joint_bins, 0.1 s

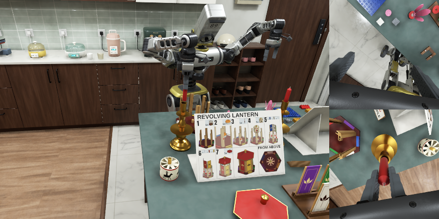R joints 133 49 -118 71 113 -104 134, 478 -369 347, 0 0 -100, 90 -44 0, 19. L joints 8 122 18 108 -50 102 -140, 303 364 373, 0 0 -100, 25 -97 0, 110. Torso joints 389. Base. Camera 1336 -893 746, -79 39 -47, 42 90 3

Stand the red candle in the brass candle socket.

127 130 128 131 127 130 129 35 128 128 128 128 128 128 128 255 128 128 128 128
